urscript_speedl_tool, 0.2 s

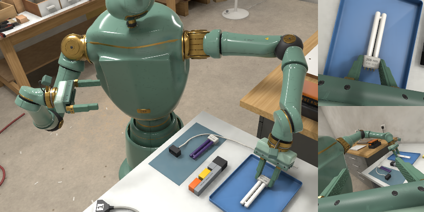R -261 586 793, 99 7 8, 8 4 -100, 110. L 260 834 609, -28 92 -28, -70 0 71, 36. Camera 1655, -6 63 77, 100 9 0

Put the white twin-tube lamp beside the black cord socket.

speedl(in_tool([-0.044, 0.036, 0.025, -0.20, -0.23, 0.40]), a=5) # right
rq_move(0) # right
speedl(in_tool([0.057, 0.047, -0.077, 0.00, 0.00, 0.00]), a=5) # left
rq_move(195) # left
